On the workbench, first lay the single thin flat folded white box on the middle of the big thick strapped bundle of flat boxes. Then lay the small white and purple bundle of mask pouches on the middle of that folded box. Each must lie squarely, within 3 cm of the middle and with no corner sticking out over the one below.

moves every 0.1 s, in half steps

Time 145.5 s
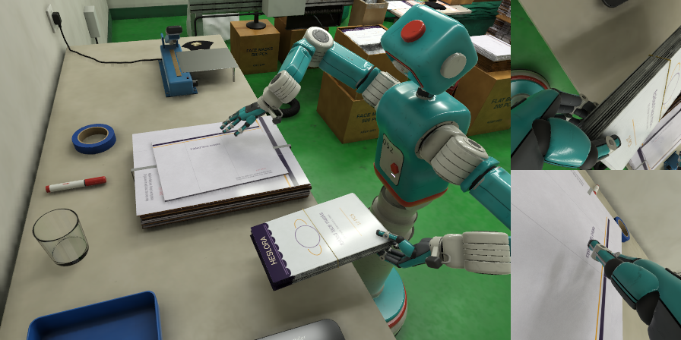C542 R498634437491600500400491500024t545558557i521588571m503595573r486590570l469575562e545594485 L560624345426501567510401512017t511482582i515454583m503455582r493458580l482460572e638617341

Re499500496 Le502474500
Le500476500
Le498476502
Le502474502
Le500474502
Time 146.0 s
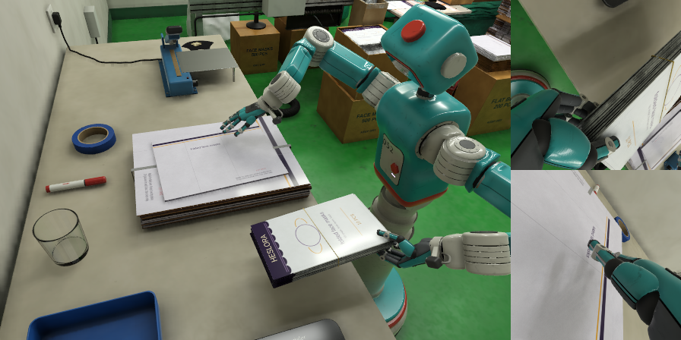C542 R498635437491600500400491500024t545558557i521588571m503595573r486590570l469575562e545593485 L560624345426501567510401512018t510483582i515454583m503455582r493458580l482460572e639610342

Le496472501
Le496472501
Le492474500
Le493470503
R504492511 L494492509501500504500
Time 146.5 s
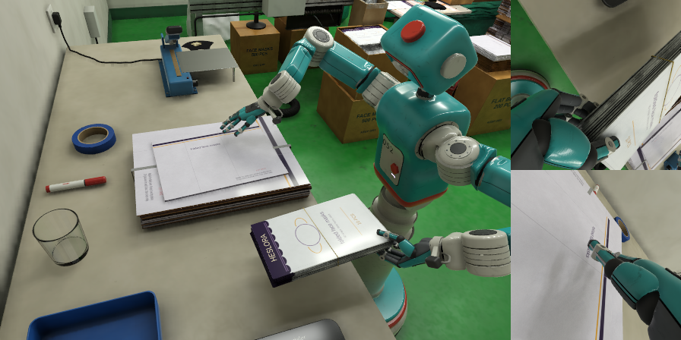C542 R498634437491600500400491500024t545558557i521588571m503595573r486590570l469575562e545593485 L560624345426501567510401512018t510483582i515454583m503455582r493458580l482460572e639602343

R506480528 L483480521503500505500
R509466551500502500500 L467476540503498507500
R512454576500504500500 L452484563505498507500
R517454594500506500500 L442494580
R519462600500510500500 L440500587503500505500
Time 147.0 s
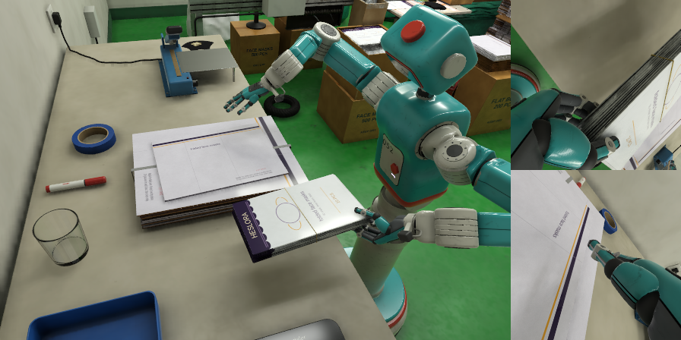C542 R500625452491600500400491503024t545558557i521588571m503595573r486590570l469575562e553594497 L549621358425497567513401510018t510483582i515454583m503455582r493458580l482460572e632604339

R523468601500514500500 L440502589503498505500
R525472602500516500500 L440502587505498507500
R522476589500514500500 L447500573
R515484563502510500500 L464500554501498504500m501504500r500504498
R512488541502508500500 L477500538501498504500t496479492e441550516
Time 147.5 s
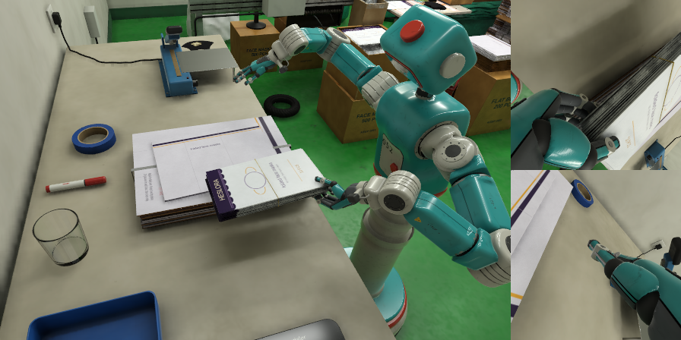C542 R505619476491600501401491515024t545558557i521588571m503595573r486590570l469575562e563602509 L535622378425493566515402508018t510483582i515454583m503455582r493458580l482460572e609624336

R511490535500506500500 L482498535499502506500e431582536
R509490533500506500500 L482500529501500504500e417610564
R509490535500506500500 L480502524503496503500t496479491m500504499r500503499e432582561
R510488539500506500500 L469504540505496503500e433556565
R513486544500508500500 L455502568e421544583
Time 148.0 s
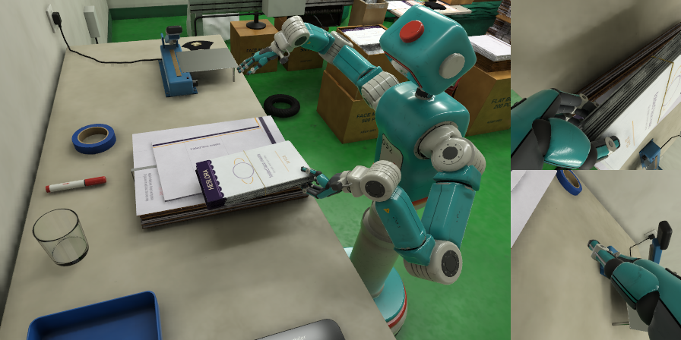C542 R507616485491600502402491520024t545558557i521588571m503595573r486590570l469575562e567606511 L528622386424491565517402507018t510482582i515454583m503455583r492458579l482460572e591643349

R511490535 L445502586503500507500e418532595
L440502589503500507500e432522596
R503498503 L440504587503500507500e444510590
L442504588503500507500
L451510573503500505500
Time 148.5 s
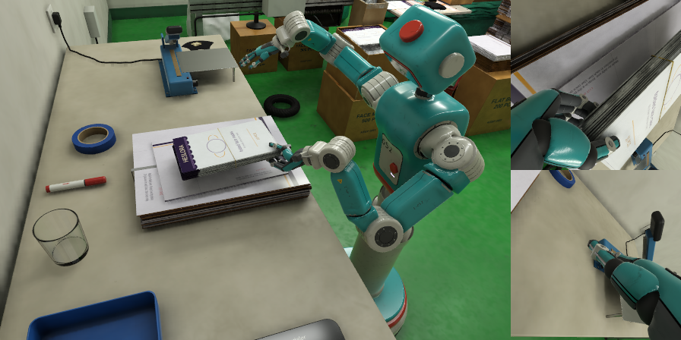C542 R508615490492600502403491522024t545558557i521588571m503595573r486590570l469575562e568607512 L511624409424487564520402505018t510482582i515454583m503455583r492458579l482460572e573648373

L467520550
L484522527501500496500
L494516511498500483500
L497510503495500474500
L498504502495500468500e476472524
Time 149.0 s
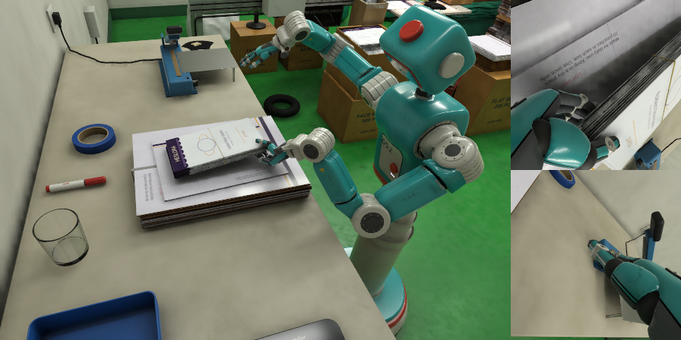C542 R508615490491600502403491522024t545558557i521588571m503595573r486590570l469575562e568607512 L506629417423497564508401506017t509482582i515454583m503455583r492457580l482460572e569645379

L500500502494500470500t498479491
L500500502496500479500e483478523
L500500500499500487500t502479492i499511496m500505498
L502500500
Lt504479492
